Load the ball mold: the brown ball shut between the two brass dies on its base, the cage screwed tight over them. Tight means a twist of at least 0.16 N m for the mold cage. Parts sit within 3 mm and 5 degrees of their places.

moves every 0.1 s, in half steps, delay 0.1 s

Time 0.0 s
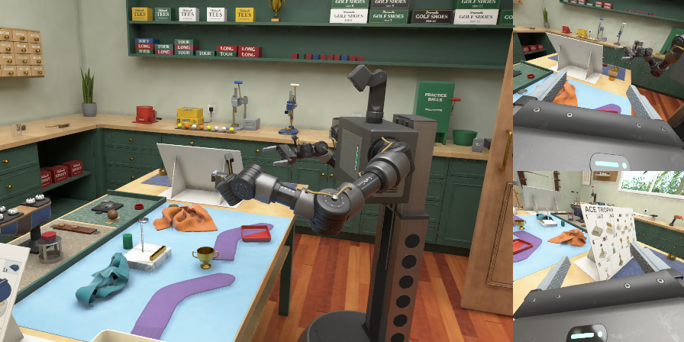C516 R519616729410507456457462582110e633646756 L484599583496507600600507504110e553600502

hold
L503498487500496498500
L509494467497488495500
L518488439496480491500
L524482413494472489500
L529480398493466487500
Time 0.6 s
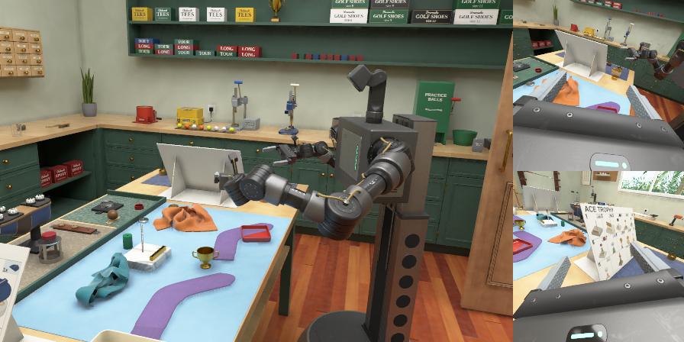C516 R519616729410507456457462582110e633646756 L486597574486510598599502514110e559601497

L530480393493464485500
L532482393493466485500
L534486392493466485500
L536488392493464485500
L536490392490464484500
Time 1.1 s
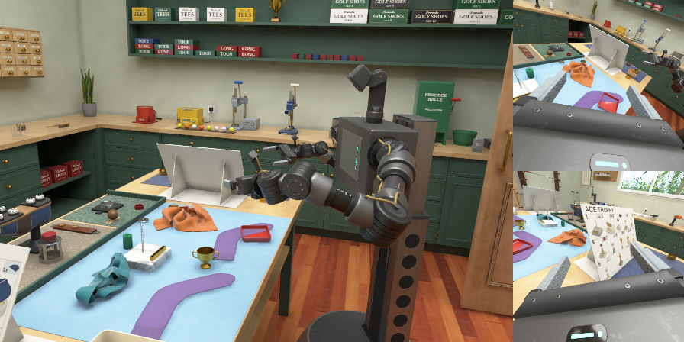C516 R519616729410507456457462582110e633646756 L495593543455521586587491548110e590596479

L538490390490464484500
L538492392493464485500
L542496391493464485500
L544498390492464483500
L544498390490464484500
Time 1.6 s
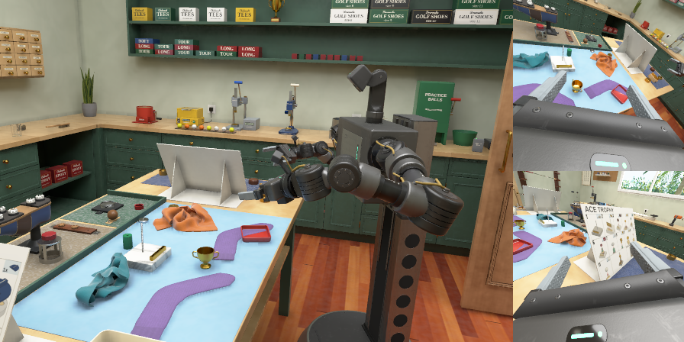C516 R519616729410507456457462582110e633646756 L504591517435534568568485572110e610585473

L544500390491464486500
L545502392493466485500
L548502390492464483500
L548502392490464484500
L550504389490464484500
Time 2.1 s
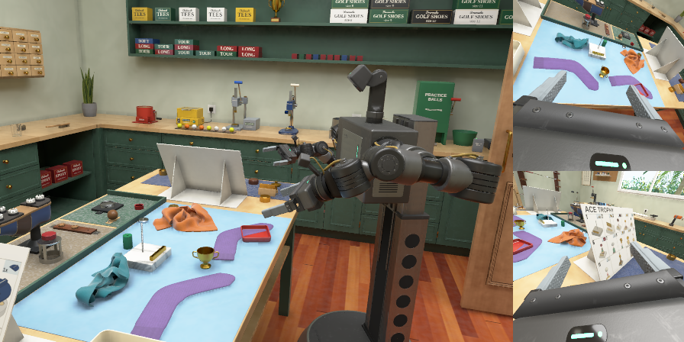C516 R519616729410507456457462582110e633646756 L517591485422550539535484592110e634563475

L550506391493464485500
L552506389493462485500e534466515
L554506388490462484500e525470513
L554508390490464484500
L555508392490464484500
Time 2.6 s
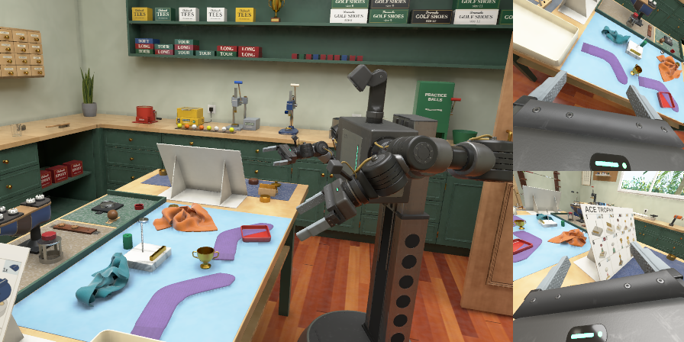C516 R519616729410507456457462582110e633646756 L531593456422562509502489599110e642554479

L557510392492464483500
L559510391492464483500
L559510391490464484500
L561510391490462484500
L561510393491462486500
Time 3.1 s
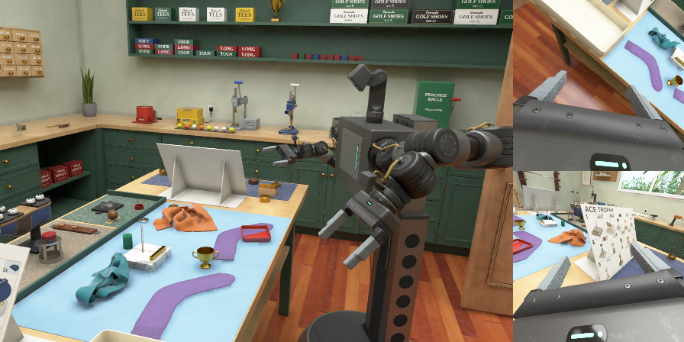C516 R519616729410507456457462582110e633646756 L546595427434572480468498595110e642547481

L559510395491464486500
L558510398490466484500
L551510412493470485500
L539508432494476489500
L524504458497484495500
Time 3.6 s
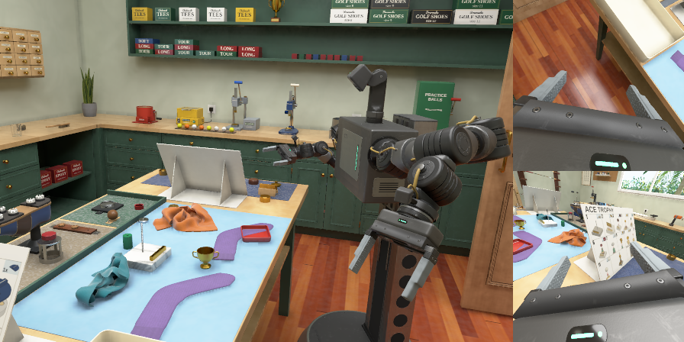C516 R519616729410507456457462582110e633646756 L560598403452577459444509582110e634544480

L511502483
hold
hold
hold
hold
hold
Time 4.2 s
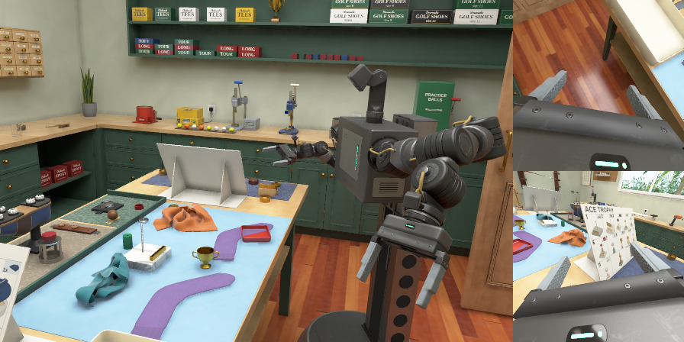C516 R519616729410507456457462582110e633646756 L561598401454577457442510581110e633544480

B500500498
B502500494
B504500488
B505500482
B506500476
R500500502 L496498501 B508500471
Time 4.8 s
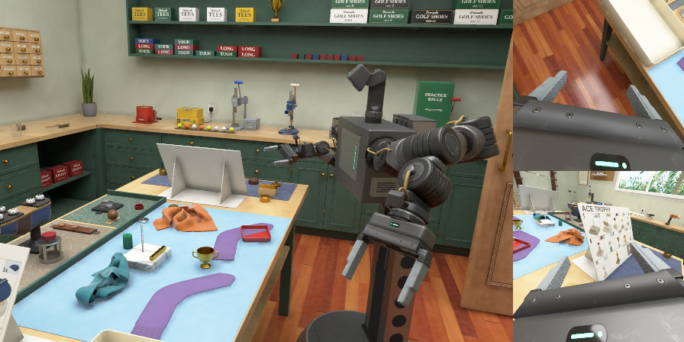C516 R521616733409507459460462583110e635646755 L552598403452577458444510582110e627544480

B510500465
B511500460
B513499455
R502500502 L498500502 B514499449
B515499445
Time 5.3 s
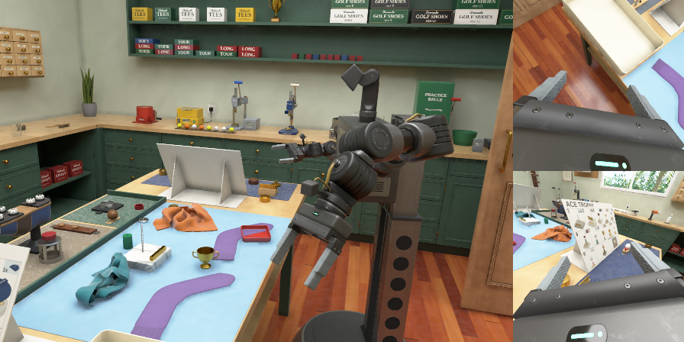C516 R532616748404507474473462589110e650646752 L510598418446577467458510590110e591544482

L498500502 B517499441
B518499437
B519499433
B520499429
L500498502 B521498426
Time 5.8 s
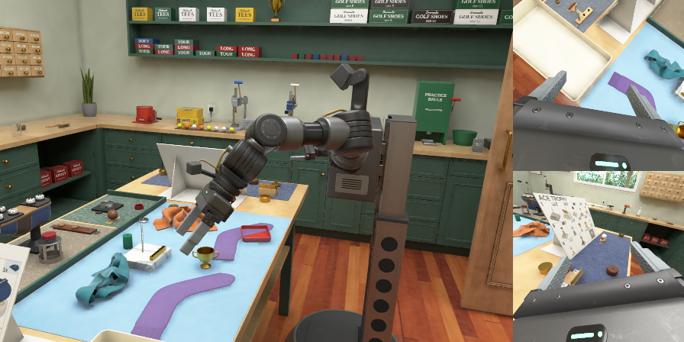C516 R552616768400507497495462592110e668646743 L452598452440577480481510598110e546544496

B521498422
L498498502 B522498421
B523498420
B523498419
B523498416
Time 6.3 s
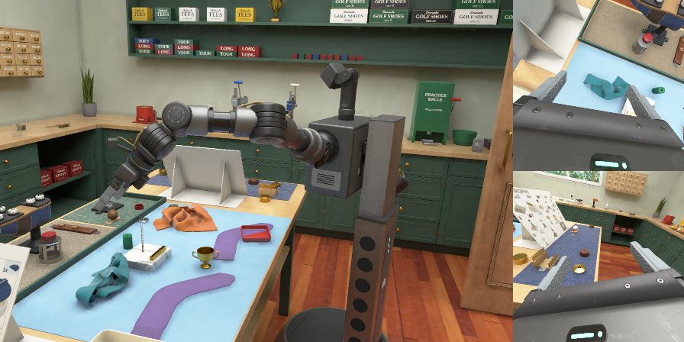C516 R583616785404507527523462590110e687646726 L394598514437577499510510599110e495544528

B523498417
B524498415
R502500502 B524498415
B524498416
B523498418
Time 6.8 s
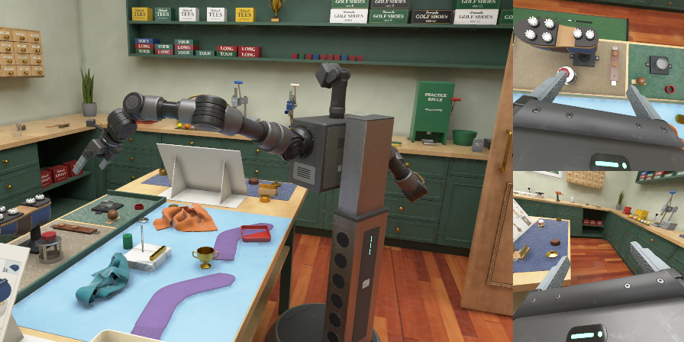C516 R618616792416507554548462579110e699646708 L357598588439577517539510592110e462544566

B523498419
B523498420
B522498421
B521498423
B520498428
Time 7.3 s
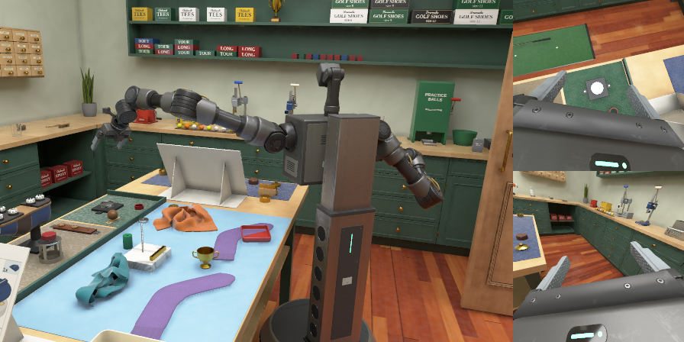C516 R654616788437507577570462561110e706646683 L343598674447577535565510575110e437544621

B519498432
R500500498 B519498433
B518498438
L500500500 B516498443
B515498447
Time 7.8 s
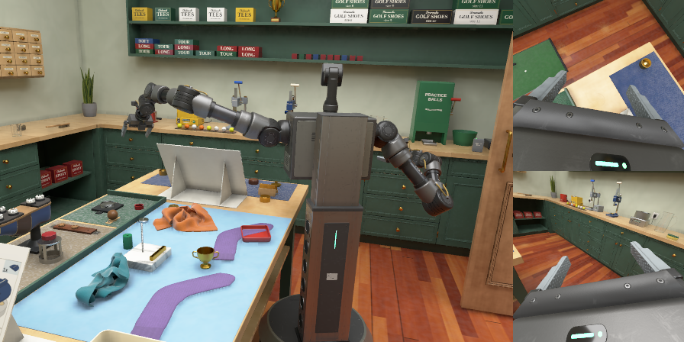C516 R683616776459507591583462540110e705646662 L353598747458577548582510556110e429544672

L501498496 B514499451
R500500500 B512499456
B510499460
L500500498 B509499465
B508499471
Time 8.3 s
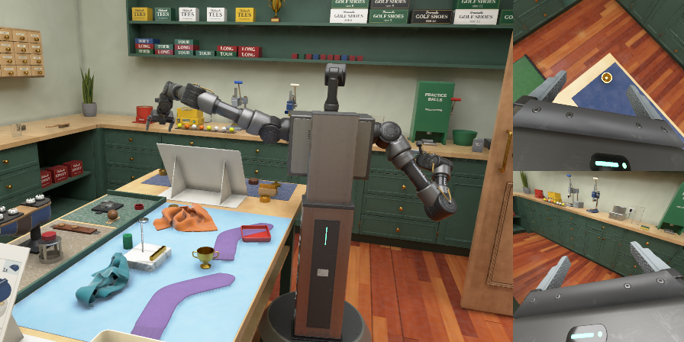C516 R701616763477507597590462524110e701646646 L373598798468577555592510539110e433544712

L499500496 B506499477
B505499483
R498498500 L497498495 B503499488
B501499494
hold
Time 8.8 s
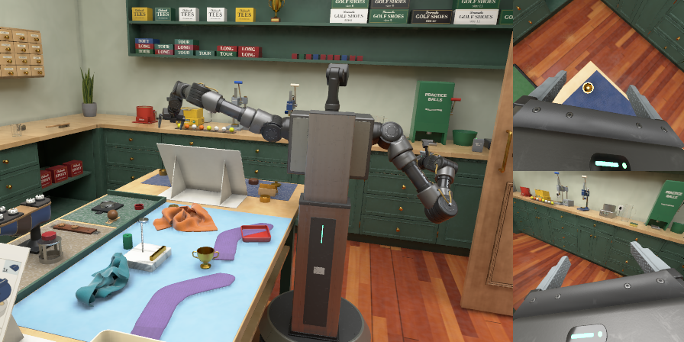C516 R707616758484507598591462518110e699646642 L381598814472577557594510533110e435544722

hold
R500500500
hold
hold
hold
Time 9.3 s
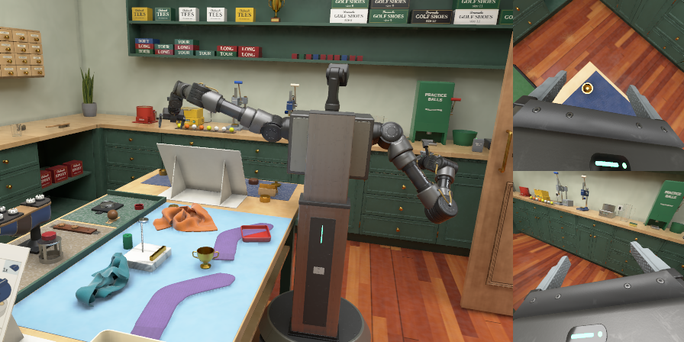C516 R707616758484507598591462517110e699646642 L381598814472577557594510532110e435544722

L500500500
hold
hold
L498516498500494498500 B500500500
L493536495500488498500
L488560492499480496500
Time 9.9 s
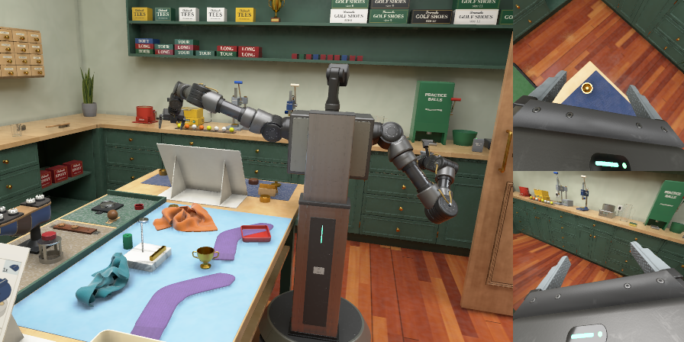C516 R707616758484507599591462517110e699646642 L381601814471578556593509536110e435546722

L486576491499472494500
L485590489498468492500
L485596489500468492500
L485598489500468492500
L484598491499468494500
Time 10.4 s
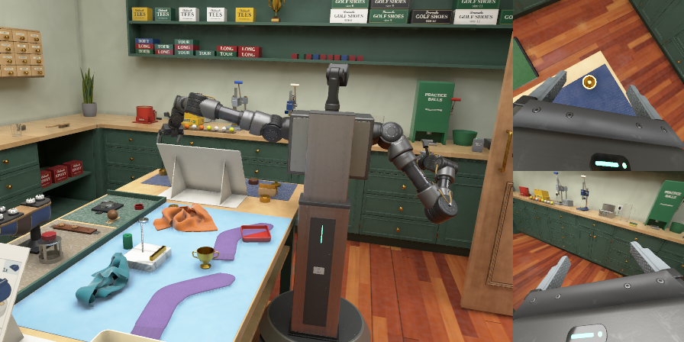C516 R707616758484507598591462517110e699646642 L377624811462580546580503560110e432558725

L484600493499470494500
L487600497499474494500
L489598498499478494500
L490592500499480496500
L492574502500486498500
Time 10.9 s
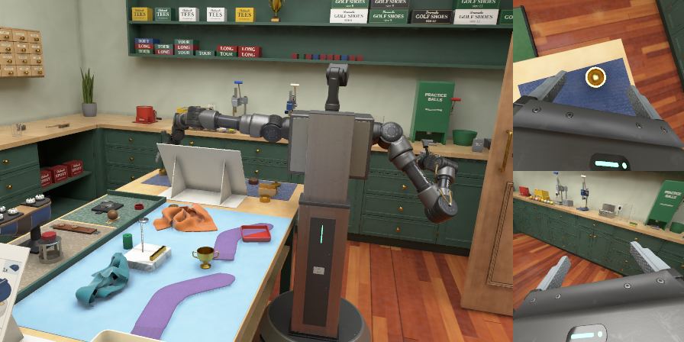C516 R707616758484507598591462517110e699646642 L373650810457583536565500576110e431575733

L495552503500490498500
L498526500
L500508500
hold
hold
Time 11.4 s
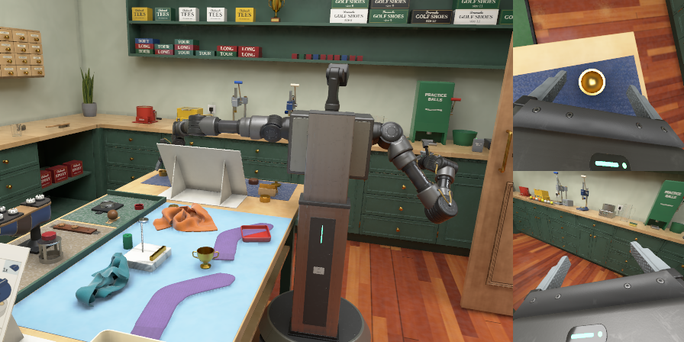C516 R707616758484507599591462517110e699646642 L372657811457583534561500579110e432581736

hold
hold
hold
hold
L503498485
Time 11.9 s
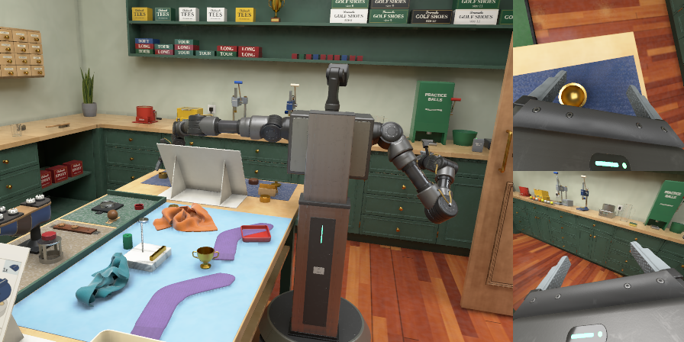C516 R707616758484507599591462517110e699646642 L373657811457583534561500579110e432581736

L507498468
L511498447
L513502438500500500466
L505514448
L496528470
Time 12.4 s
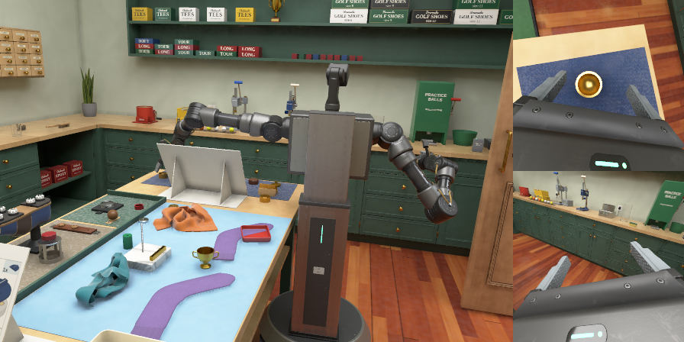C516 R707616758484507599591462517110e699646642 L375658799456583534561500579104e431566730

L487536495
L483534508
L491520508
hold
hold
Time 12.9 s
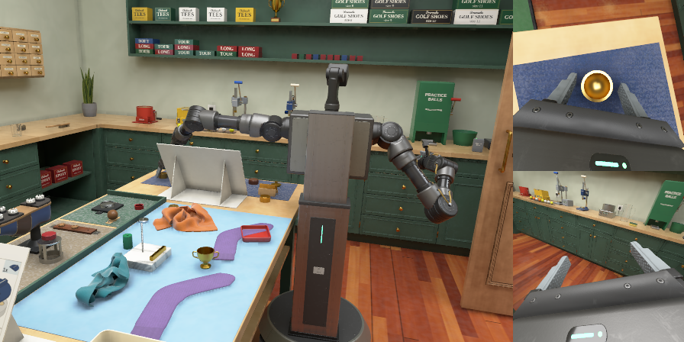C516 R707616758484507599591462517110e699646642 L372664799457584534561500579076e431572731

L500498500500500500467
hold
hold
hold
hold
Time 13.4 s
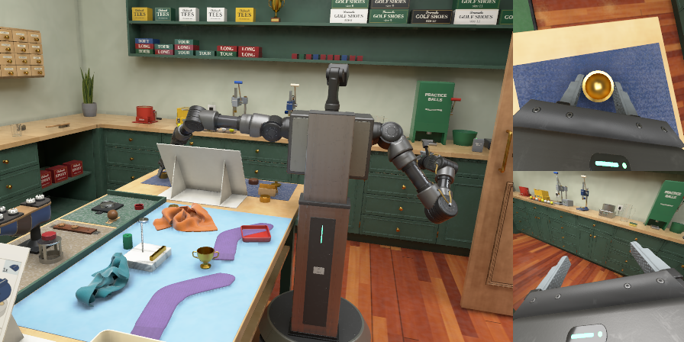C516 R707616758484507599591462517110e699646642 L372664799457584534561500579051e431572731

hold
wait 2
L500480500
L500460500
L498432500500502502500
L500414500
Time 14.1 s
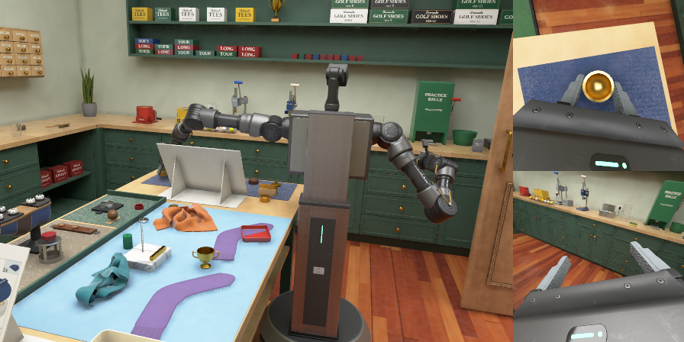C516 R707616758484507599591462517110e699646642 L372658799457583534562500579051e431567730

L492400502500504500500
L486398501500506500500
L474402503500506500500
L466404503500504500500
L458406505500504500500
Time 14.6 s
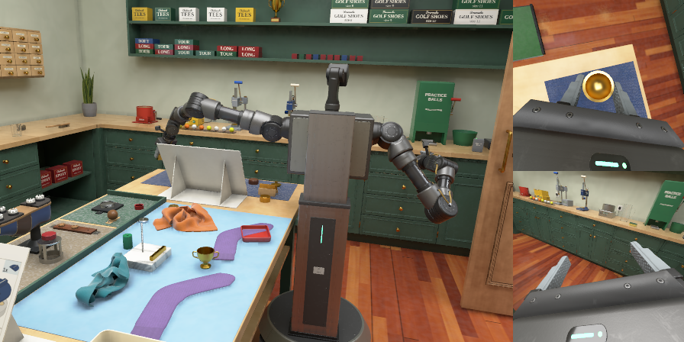C516 R707616758484507599591462517110e699646642 L367632800458584536565500576051e433554728

L454410506500506500500
L452418504500506502500
L452424504500506502500
L462438504
L474454503500504502500
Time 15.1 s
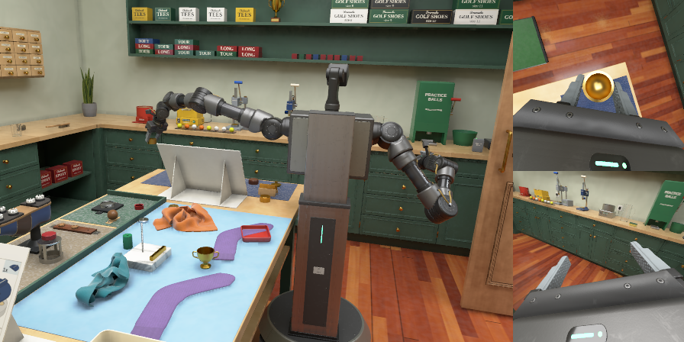C516 R707616758484507599591462517110e699646642 L355612801460584538569500573051e437550739

L486474503
hold
hold
hold
hold
B496500500
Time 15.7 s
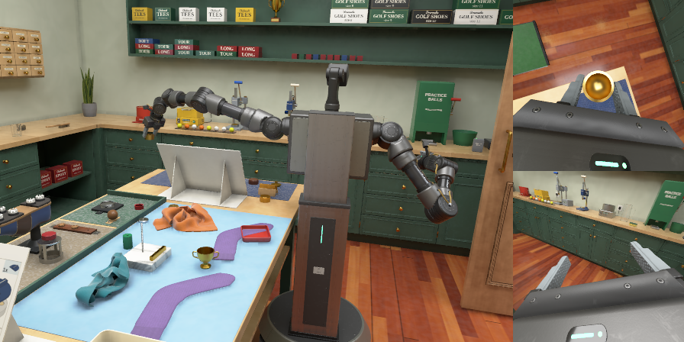C516 R707616758484507599591462517110e699646642 L353609801460583538570500572051e438551741

B488500499
B478500497
B470500495
B462500493
B455501492
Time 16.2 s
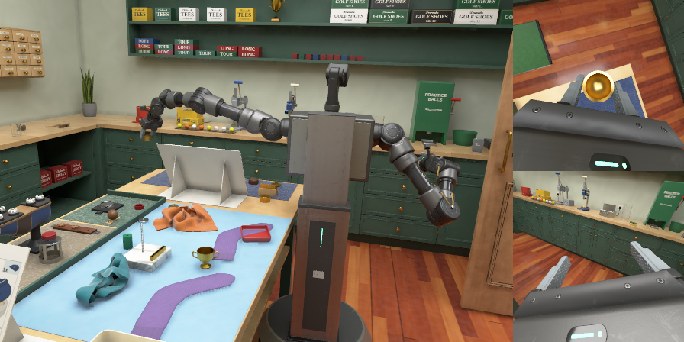C516 R705616747484507599591462517110e698646633 L351609791460583538570500572051e436551733

B448501491
B443501493
B438501495
B435501494
B431501493
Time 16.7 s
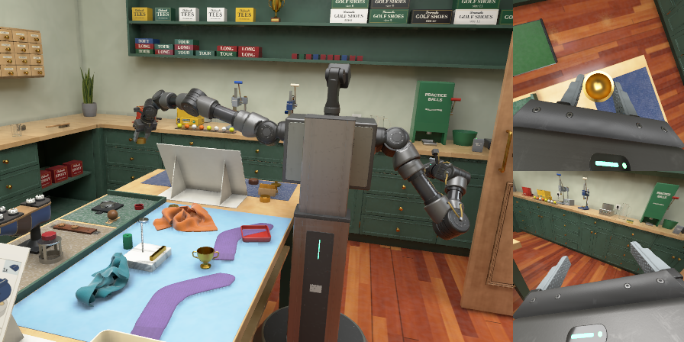C516 R701616710488507599592462514110e689646593 L349609766461583540572500569051e431551702

B431501493
B430500494
B430500494
B433501492
B437501492
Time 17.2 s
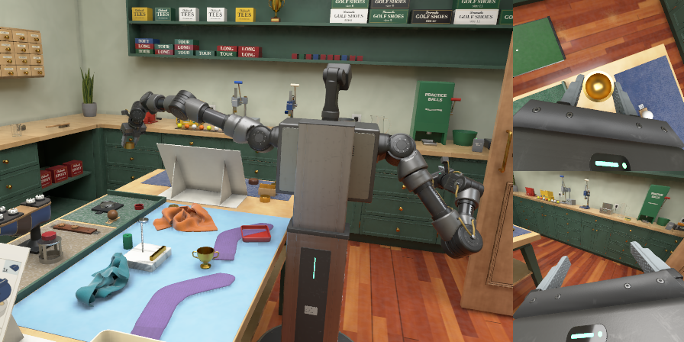C516 R694616669491507599592462511110e679646553 L344609735463583541574500567051e424551670

B442500495
B447500496
B453500494
B459500495
B467500497
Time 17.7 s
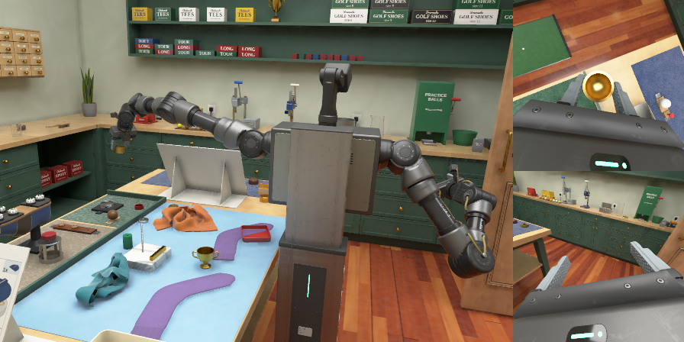C516 R689616642492507599592462510110e672646529 L339609714463583541575500566051e419551649

B476500497
B485500498
B493500500
B493500510
B484500526
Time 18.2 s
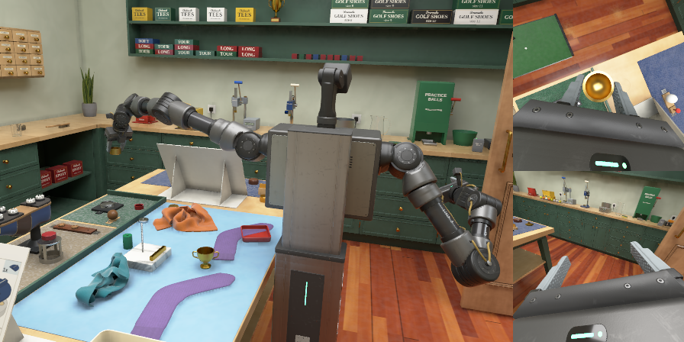C516 R686616633492507599592462510110e669646517 L337609705463583541575501566051e416551637

R499498496 L496496493 B473499544
R496494491 L494494483 B466498555
L495496485 B464498558
B467499549
L506496507500498500500 B475499536
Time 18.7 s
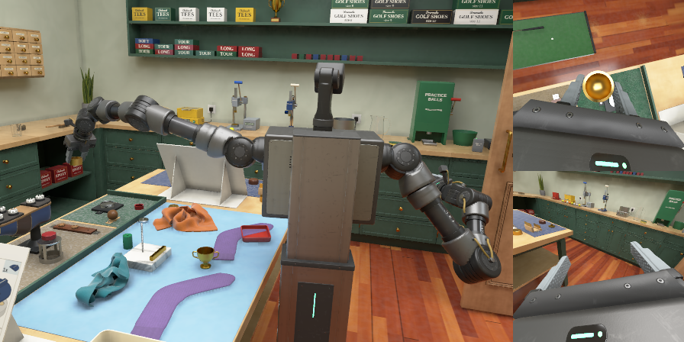C516 R669616638475507597589462525110e673646522 L313610647457583535563500578051e404551601

B487500520
R503504503 L504496509
R503502503 L502498512
hold
R502500498
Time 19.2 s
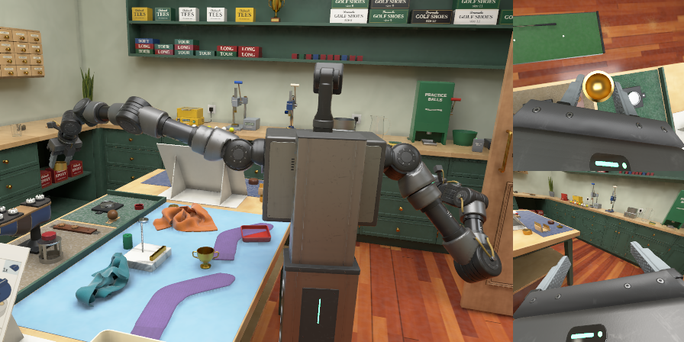C516 R665616639471507595588462530110e674646523 L309610633455583532558500581051e401551584

L503496495500502500500
hold
L500498502
hold
hold
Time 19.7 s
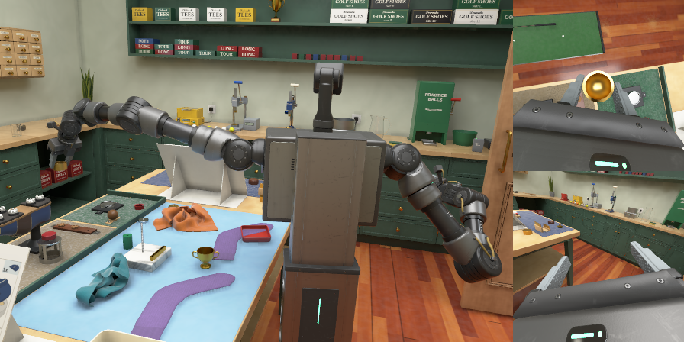C516 R665616639470507595588462530110e674646523 L309609632455584532559500581051e401551584

L502496498
L506500501
L522510510
L543522518
L567534527
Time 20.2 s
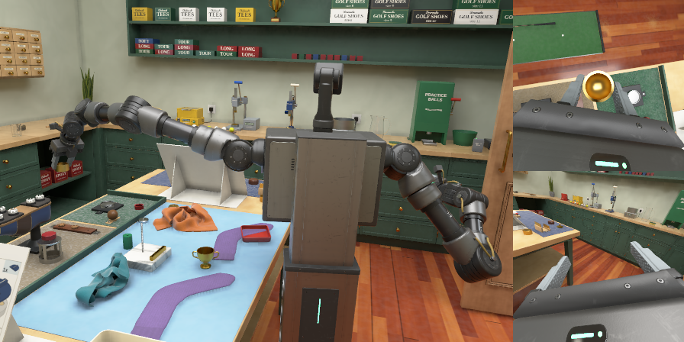C516 R665616639470507595588462530110e674646523 L311611633455583532559500581051e401550583

L585542533
L596548539500498500500
L596550539
L597552541
L595552541502500498500
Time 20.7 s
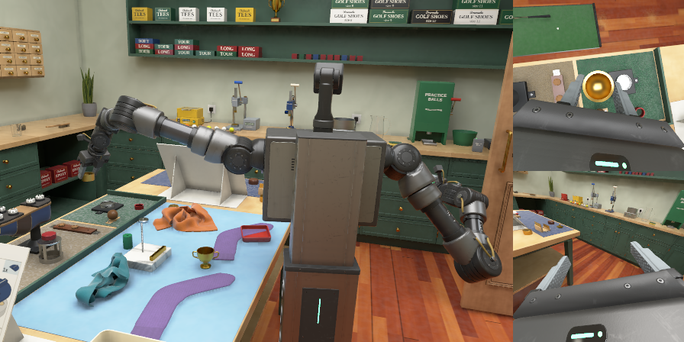C516 R665616639470507595588462530110e674646523 L336625643454583531557501582051e400549571

L594552539
L591554542
L576562549
L552564552
L515550542
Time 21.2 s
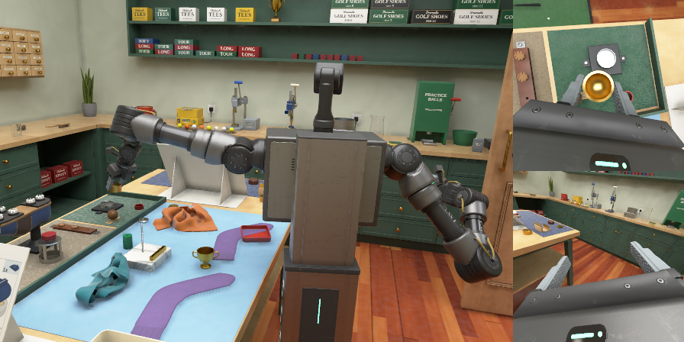C516 R665616639471507595588462530110e674646523 L357641655455583532557500582051e397561576

L487532527e492562522
L479518517502498500500e498532519
L488510509e499512516
Le500502508
hold
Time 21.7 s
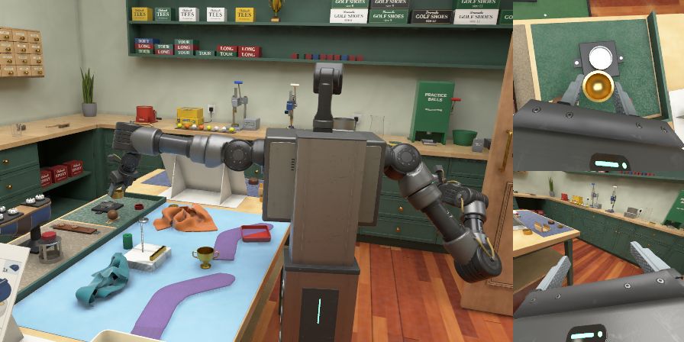C516 R665616639470507595588462530110e674646523 L354647659455584531556499583051e396569580

hold
L500496500
hold
hold
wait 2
L484502510e505484522
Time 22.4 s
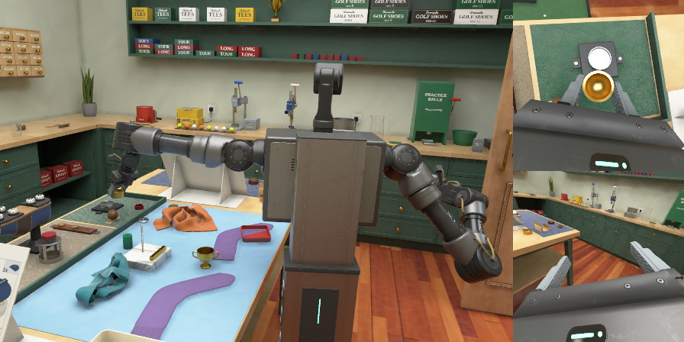C516 R665616639470507595588462530110e674646523 L354646660455583532557499582051e396569580

L465506520498500500500e512466548
L449512531e521462577
L441514541e528472594
L447522540
L461530529
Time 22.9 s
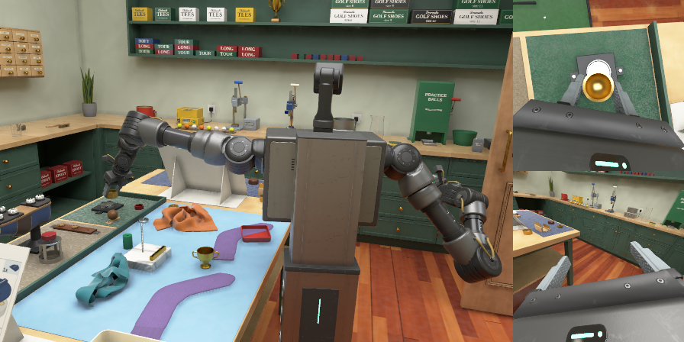C516 R665616639470507595588462530110e674646523 L343650667455584531557500582051e402563599

L476532513500500502500
L491528504
L498520500
L502516498
L502510500
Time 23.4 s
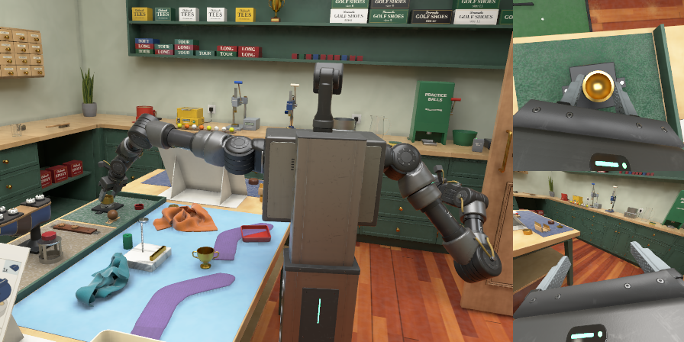C516 R665616639470507595588462530110e674646523 L339657670455584531557500582051e404568605

L500504500
hold
hold
L500500498500500500525
hold
hold
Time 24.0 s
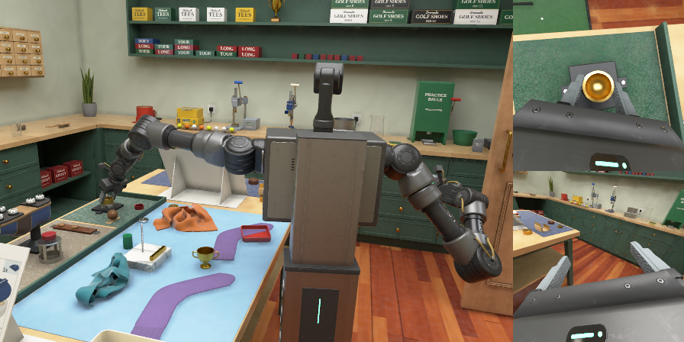C516 R665616639470507595588462530110e674646523 L339659670455584531557500582057e404569605

L500500500
hold
hold
hold
hold
L503478497
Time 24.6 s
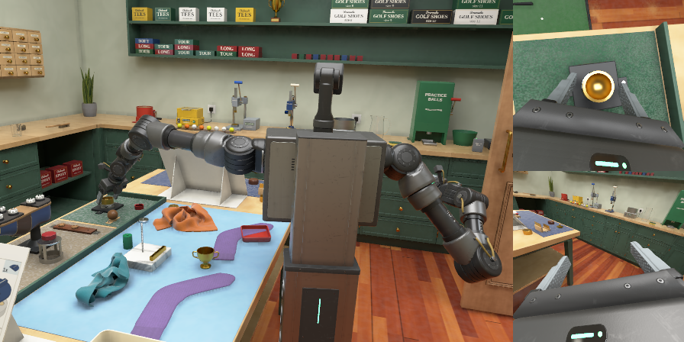C516 R665616639470507595588462530110e674646523 L339659670455584531557500582076e404569605

L509454494
L516428488500498500500
L520414479500496498519
L525426466498496498500e484470434
L527450455498496498500
